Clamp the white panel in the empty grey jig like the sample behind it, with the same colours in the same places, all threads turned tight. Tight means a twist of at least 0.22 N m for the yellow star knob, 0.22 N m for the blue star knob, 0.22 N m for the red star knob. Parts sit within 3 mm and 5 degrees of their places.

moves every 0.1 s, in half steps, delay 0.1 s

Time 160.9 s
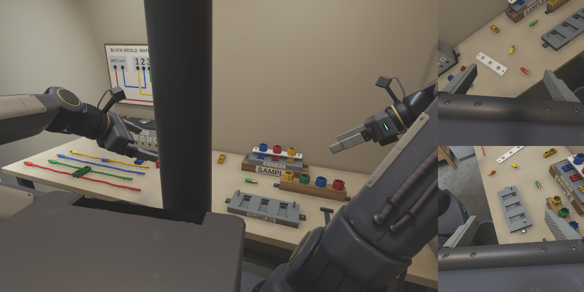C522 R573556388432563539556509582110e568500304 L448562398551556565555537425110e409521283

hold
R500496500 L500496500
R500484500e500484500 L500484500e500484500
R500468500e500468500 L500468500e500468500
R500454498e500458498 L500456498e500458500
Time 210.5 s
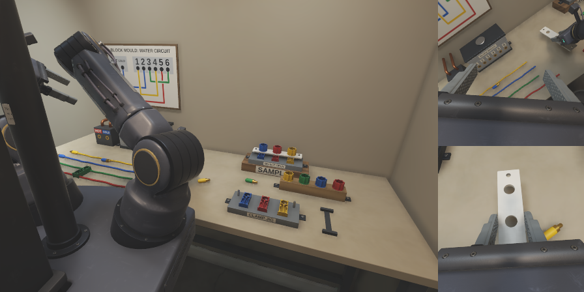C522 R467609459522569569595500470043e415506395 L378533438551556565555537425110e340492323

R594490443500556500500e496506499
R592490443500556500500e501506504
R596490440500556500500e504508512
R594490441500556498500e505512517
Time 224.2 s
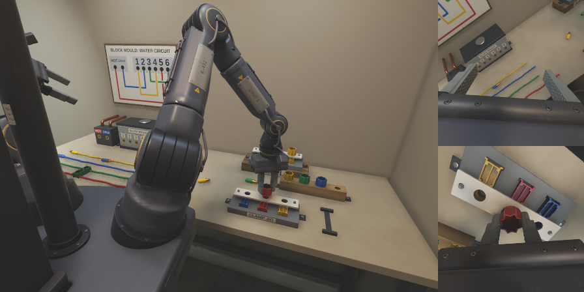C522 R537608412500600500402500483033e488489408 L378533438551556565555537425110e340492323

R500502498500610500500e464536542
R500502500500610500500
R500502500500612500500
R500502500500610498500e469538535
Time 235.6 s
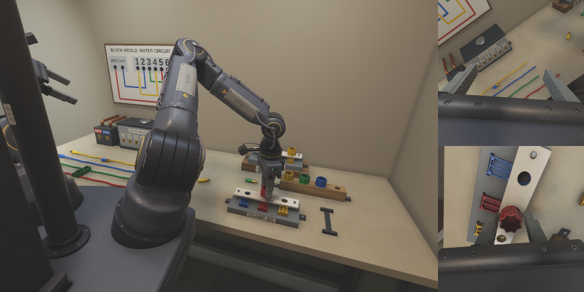C522 R537610412501600500472500596044e475505423 L378533438551556565555537425110e340492323

R500498498498392500500e523470476
R500498498500392500500
R498498498500392500500e520470475
R500498498500394500500
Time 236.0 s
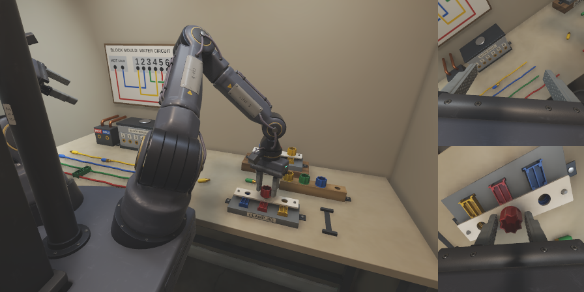C522 R537610412500600500418500557044e479500419 L378533438551556565555537425110e340492323

R500500500498392500500
R500500500500392500500e531470467
R500498498500392500500
R500498498500394500500
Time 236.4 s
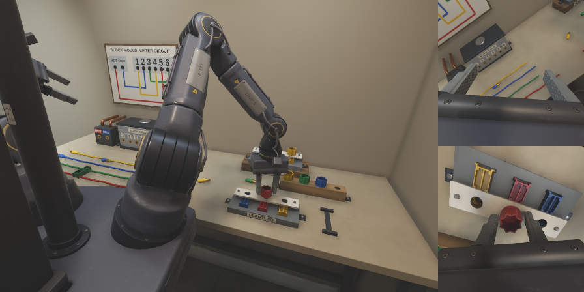C522 R537610412500600500402500481044e485493412 L378533438551556565555537425110e340492323

R500498498500400500500e531478467
R500498500500434500500
R500500498
hold
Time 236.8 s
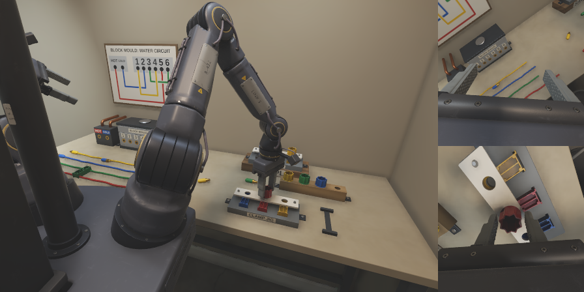C522 R537610412501600500428500431044e490489406 L378533438551556565555537425110e340492323

hold
R500498498500500500460
R500498498500500500460
R500498500500500500460
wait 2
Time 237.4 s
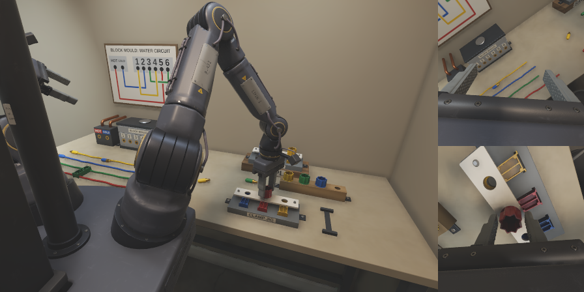C522 R537610412501600499428500431041e491489406 L378533438551556565555537425110e340492323

R500500498500500500466
R500500498500508500500
R500500498500544500500
R498500498500584500500e474520528
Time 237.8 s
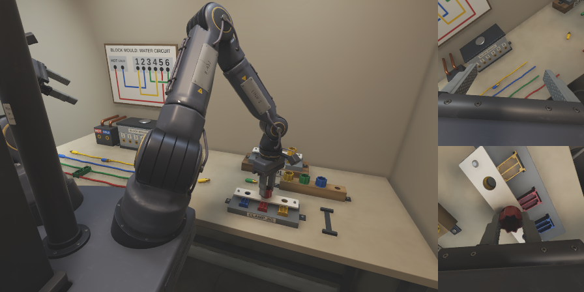C522 R538610412500600500420500440033e490489407 L378533438551556565555537425110e340492323

R498500498500604500500
R500500498500608500500e466532540
R500500498500608500500
R500500500500608500500e467534536
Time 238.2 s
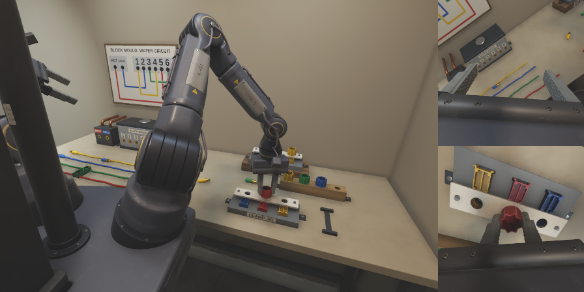C522 R537610412500600499401500513033e483495415 L378533438551557565555537425110e340492323

R500502500500606498500
R500500498500608498500e473536533
R500500498502610500500
R500502498502610500500e476538528
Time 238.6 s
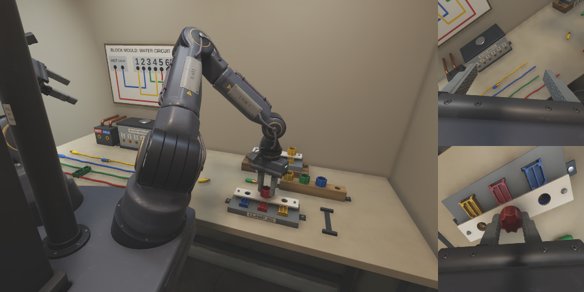C522 R537610412500600499431501573033e478501420 L378533438551556565555537425110e340492323

R500502498500606500500
R500502498500608498500e477538524
R500502498500608498500
R502502498500608500500e483536521
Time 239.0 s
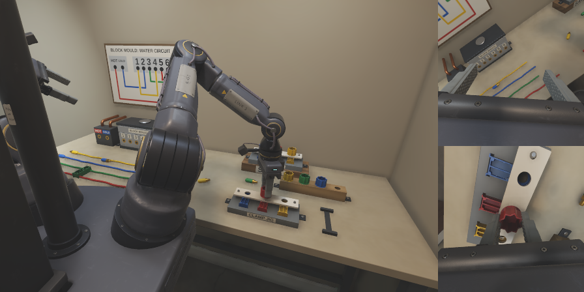C522 R537610412500600499503501600033e474508425 L378533438551556565555537425110e340492323

R502502498500608500500
R502502498500610500500e487536518
R500502498500606498500
R500502498500608498500e484532515
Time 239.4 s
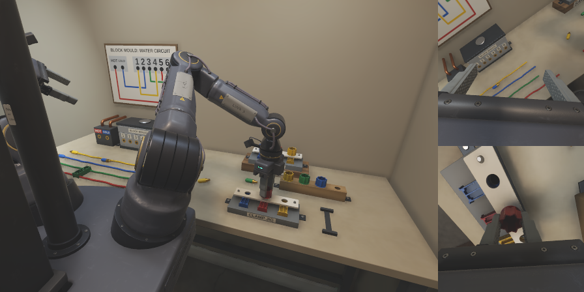C522 R537610412500600500573501569033e471515429 L378533438551556565555537425110e340492323

R500502498500608498500
R502502498500610500500e492528511
R502502498500610500500
R500502498500608500500e493526509
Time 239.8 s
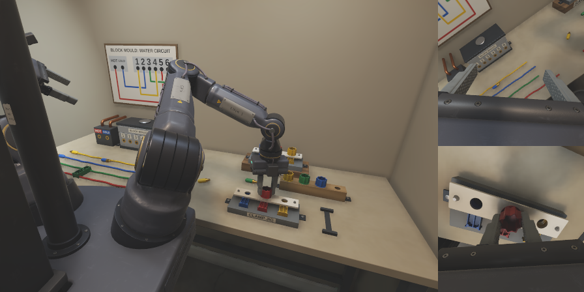C522 R537611412500600499599500487033e468522432 L378533438551556565555537425110e340492323

R500502498500606498500
R500502498500602498500e493524507
R500502498500566500500
R500502498500524500500
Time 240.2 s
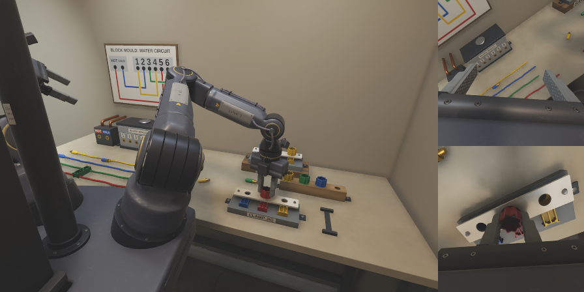C522 R537611412501600499572499431033e467525433 L378533438551556565555537425110e340492323

hold
R500502498500500500500
R500502498500500500511
hold
hold
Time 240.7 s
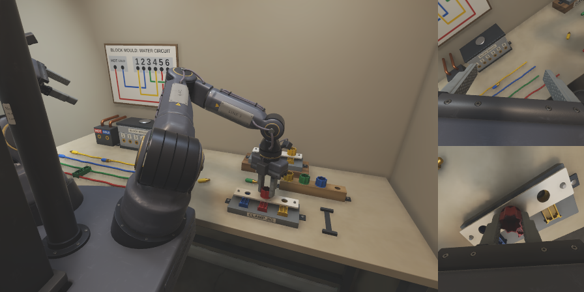C522 R537611412501600499569499427033e466526433 L378533438551556565555537425110e340492323

hold
R502498498500492500500
R502498498500456500500e504492497
R500498498500416502500
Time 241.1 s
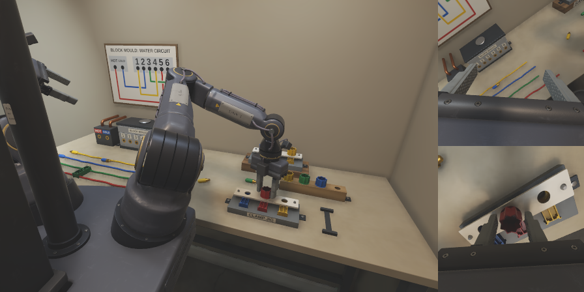C522 R537611412501600499578499437044e467525433 L378533438551557565555537425110e340492323

R500498498500398502500e507482495
R500498498500392500500
R500500498500392500500
R500500498500390500500e509474491
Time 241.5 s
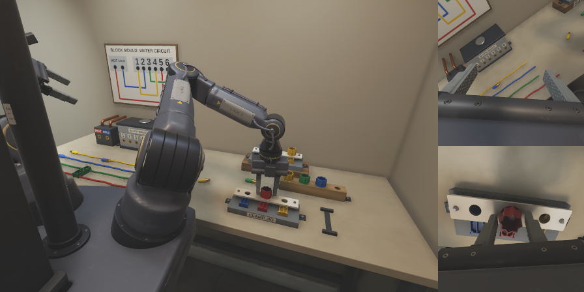C522 R537611412500600499600500498044e468522432 L378533438551556565555537425110e340492323

R500500498500390500500
R500498500500392500500e508476489
R500498498498392500500
R500498498498392500500e510474488
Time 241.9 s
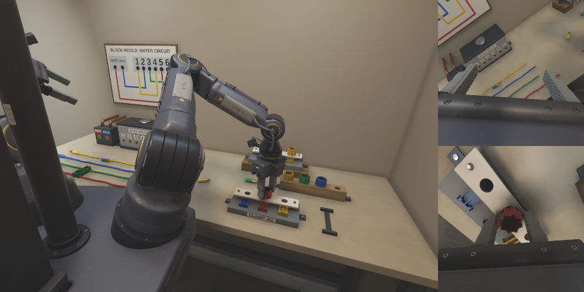C522 R537611412500600500571500570044e470516429 L378533438551557565555537425110e340492323

R500498498500394500500
R500500498500394500500e516472485
R500500498500392502500
R500498498500392502500e517472481
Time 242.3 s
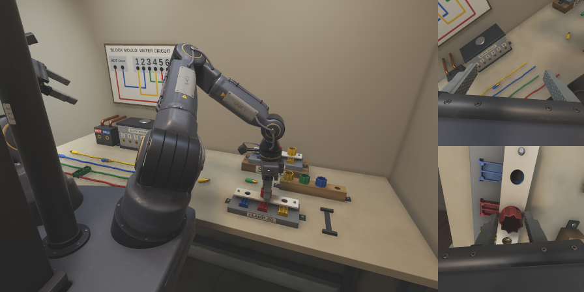C522 R537611412501600500502500600044e473510426 L378533438551556565555537425110e340492323

R500498498500392500500
R500498498498392500500
R500498500498390500500e523466476
R500500498500392500500
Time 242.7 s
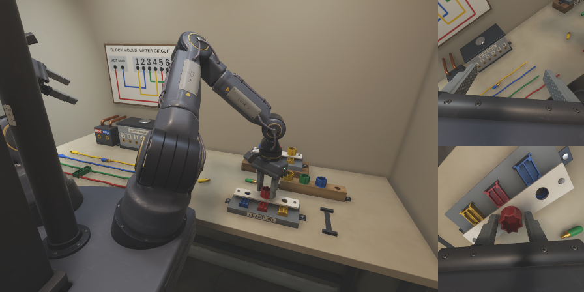C522 R537611412500600499424501565044e478502420 L378533438551556565555537425110e340492323

R498500498500392500500e526468472
R500498498500394500500
R500498498500392500500e528472469
R500498498500392500500
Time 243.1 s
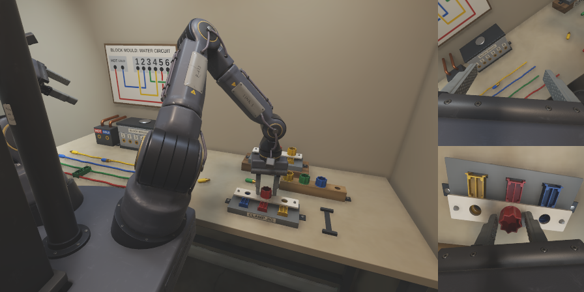C522 R537611412500600500400500491044e484494414 L378533438551556565555537425110e340492323

R500500498498394500500
R500498498500400500500e530478469
R500498500500434502500
hold
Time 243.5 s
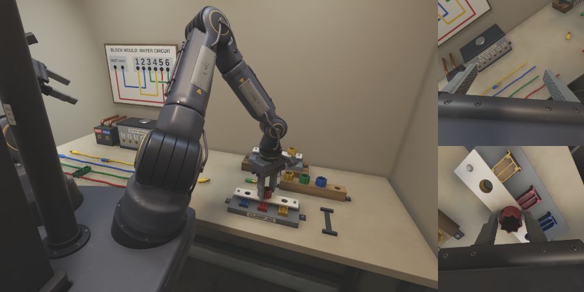C522 R537611412501600500425500434044e489490408 L378533438551556565555537425110e340492323

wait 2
R500500498500500500460
R500500498500500500460
R500500498500500500460
hold
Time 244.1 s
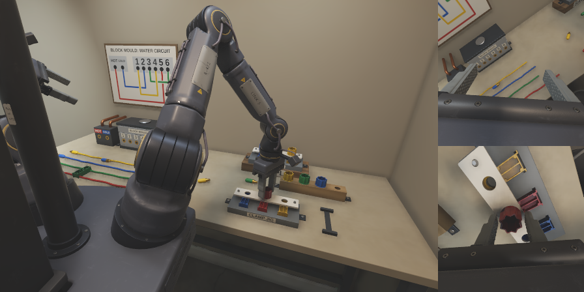C522 R537611412500600499428499431041e490490408 L378533438551557565555537425110e340492323

R500498498500500500460
hold
R500498500500524498500
R500500500500566498500
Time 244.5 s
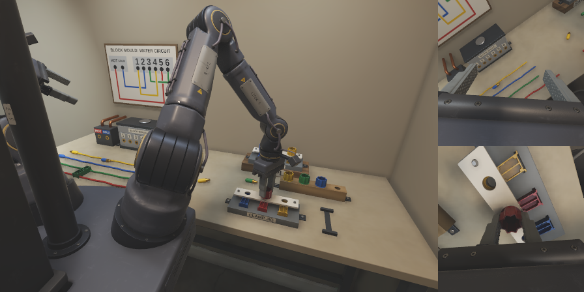C522 R537611412500600499424500435033e489490408 L378533438551556565555537425110e340492323

R500500498502594500500e470524531
R500500498502604500500
R500500498500608498500
R500500500500608498500e469532535
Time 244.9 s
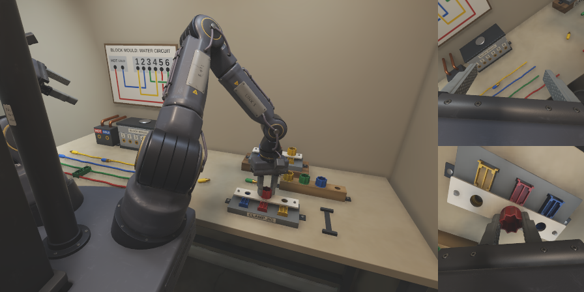C522 R537611412500600500400500503033e483496415 L378533438551557565555537425110e340492323

R500500500500606500500
R500500498500606500500e473536533
R500500498500606500500
R500500498500608500500e474536526
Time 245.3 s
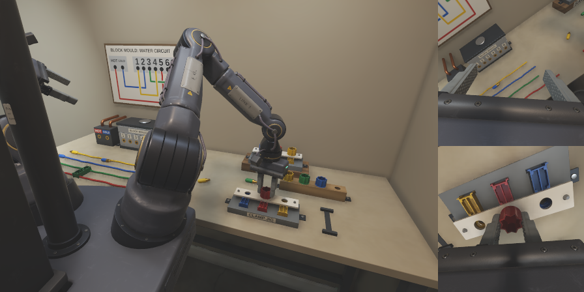C522 R537611412500600499424501565033e479501420 L378533438551557565555537425110e340492323

R500500498500608500500
R500500498500608498500e479536521
R500500498500608498500
R502500498502606498500e483534519
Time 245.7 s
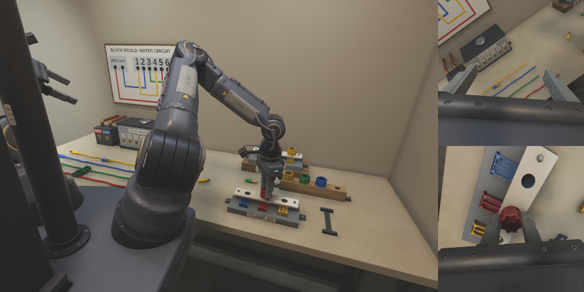C522 R537611412500600499492501600033e474508425 L378533438551557565555537425110e340492323

R502500498502608500500
R502500498500606500500e486532516
R500500498500608500500
R500500498500608498500e486532514
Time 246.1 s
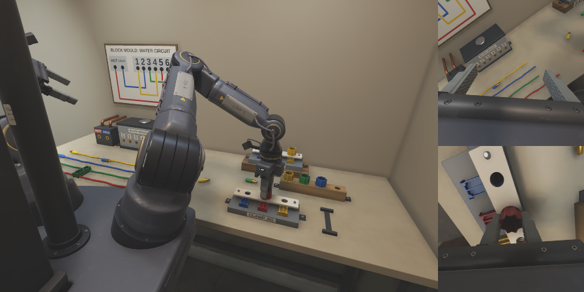C522 R537611412500600499564501577033e471515429 L378533438551557565555537425110e340492323

R500500498500608498500
R500500498500608500500e490528512
R500500498502608500500
R500500498500606500500e493522507
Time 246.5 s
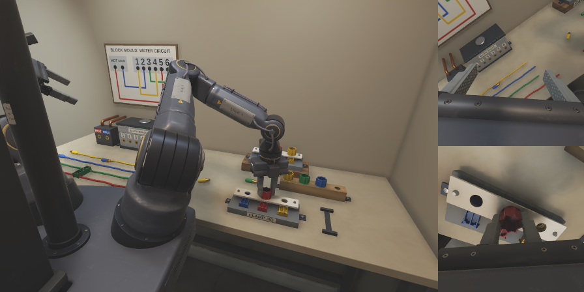C522 R537612412500600499600500500033e468522432 L378533438551557565555537425110e340492323

R500500500500592500500
R500500500500566500500e495518505
R500500498502546500500
R500500498500540500500
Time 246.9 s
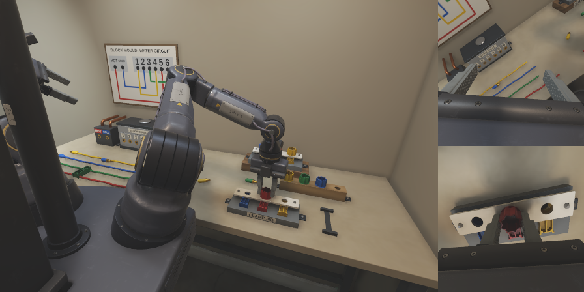C522 R537612412500600499588499453033e467525432 L378533438551556565555537425110e340492323

R500500498500538500500
R500500500500540500500e497512505
R500500498500534500500
R500500498500522500500
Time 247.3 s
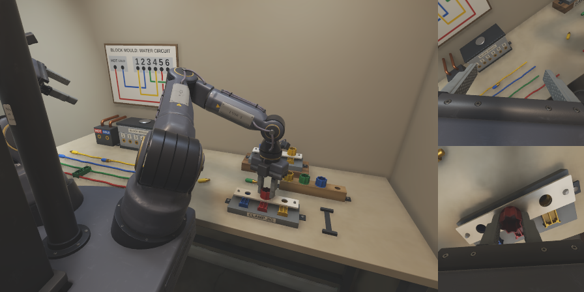C522 R537612412500600499574499432033e467526433 L378533438551556565555537425110e340492323

hold
hold
R500500498500504500510
hold
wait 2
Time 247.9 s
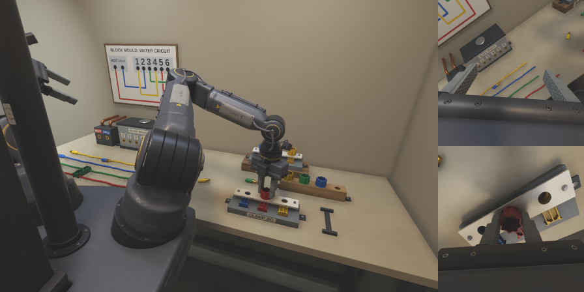C522 R537612412500600499570500429034e467527433 L378533438551557565555537425110e340492323

hold
hold
hold
hold
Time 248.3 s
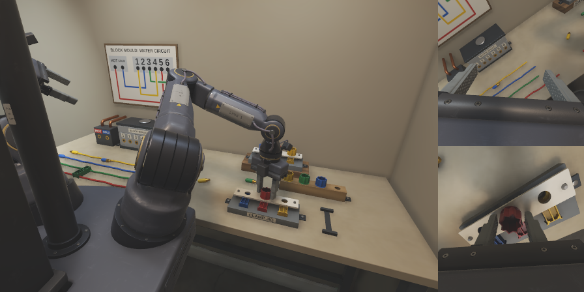C522 R537612412500600499569499428044e467527433 L378533438551557565555537425110e340492323

R502466500502488500503
R511434504502470500500
R536426513500442500500e516456485
R562440521498416500500e545466487
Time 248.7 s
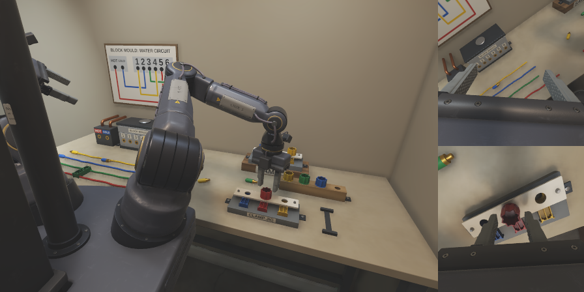C522 R539603413500600500579500439044e467522432 L378533438551556565555537425110e340492323

R583464525500400500500e569474489
R587484527500398500500e579482488
R592492530500396500500e585490487
R592494530500396500500e585496485
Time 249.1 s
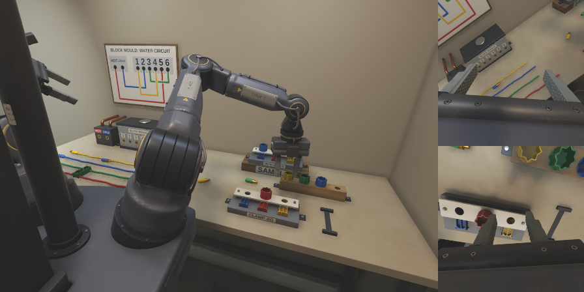C522 R556597419500600499600500505047e479516429 L378533438551556565555537425110e340492323

R592494530502394500500e586500480
R592494530502394500500e585506477
R588494529502398500500e583512475
R588494529502398500500e585518473
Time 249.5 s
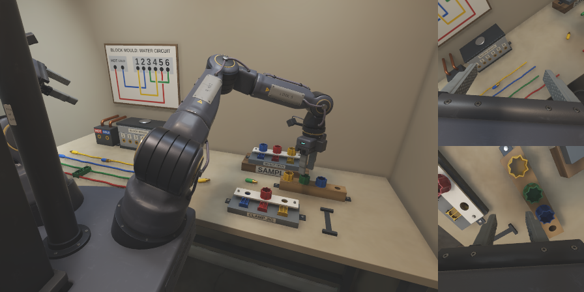C522 R575596425500600499569500573047e498517425 L378533438551556565555537425110e340492323

R581504526502402500500e579528473
R566516522500410498500
R543528516500432498500
R517530507502460500500
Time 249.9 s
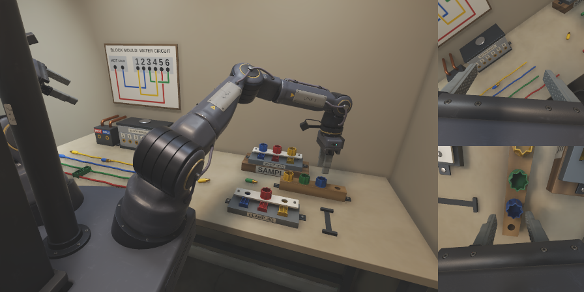C522 R592599431500600499503501600047e516524419 L379533438551557565555537425110e340492323

R504520501502482500500
hold
hold
R498498498500500500500
R498502498
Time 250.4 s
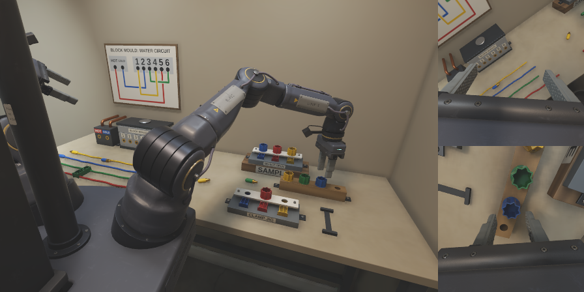C522 R593602431500600500495500600047e518525419 L378533438551557565555537425110e340492323

R496522499
R494544499
R494546499
R495536497
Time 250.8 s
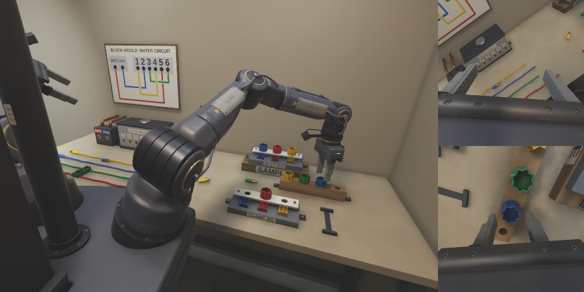C522 R592608432500600500495500600047e518528419 L378533438551557565555537425110e340492323

R498518498502500498500
hold
hold
R500498498
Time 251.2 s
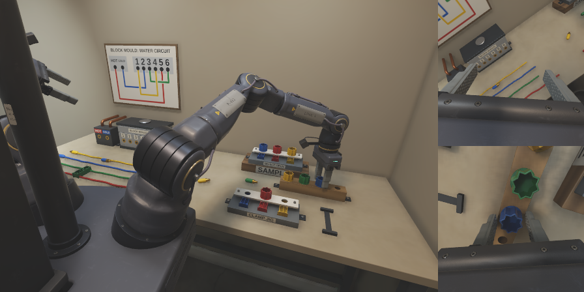C522 R592612432501600500495500600047e518529420 L378533438551557565555537425110e340492323

R500498498500500500460
R498498498500500500460
R498498498500500500460
hold
hold
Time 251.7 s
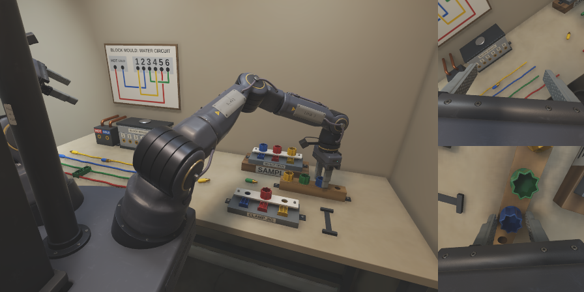C522 R592612432501600500495500600046e518529420 L378533438551557565555537425110e340492323

R500498498500500500467
hold
hold
R498498498
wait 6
R498498498
hold
hold
hold
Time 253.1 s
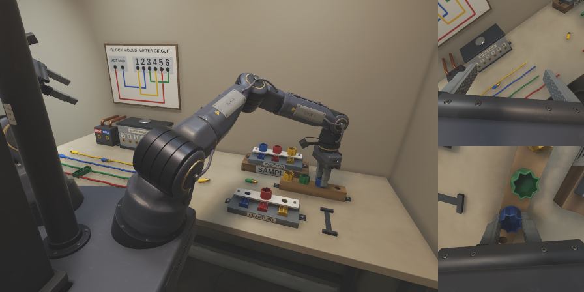C522 R592612432501600500495500600033e518529420 L378533438551557565555537425110e340492323

R498466498500496500500e494486499
R495430497500490500500e489466496
R485404496500478500500e478444491
R470400492500462500500e466432491
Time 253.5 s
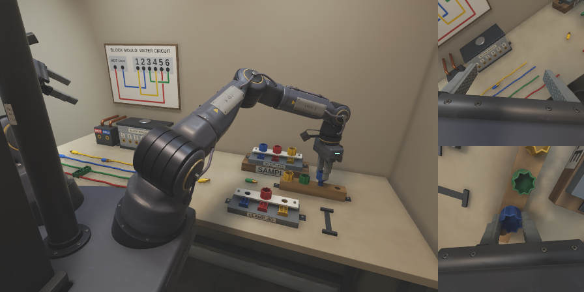C522 R591602431501600500490500599033e516525420 L378533438551557565555537425110e340492323

R446412488500440500500e446422492
R424436482500422500500e431418488
R408462480498410500500
R402482479498406500500
